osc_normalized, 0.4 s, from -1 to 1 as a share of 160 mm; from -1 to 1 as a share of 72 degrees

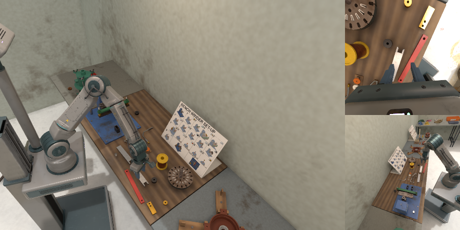R 458 -177 935, 3 -3 -100, -73 -68 0, 43. Base. Camera 311 -853 2033, 30 67 -68, 94 -33 9

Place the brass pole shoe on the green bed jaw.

[0.085, -0.655, -0.161, 0.030, 0.016, -0.310, 0.21, 0.000, 0.000, 0.000]
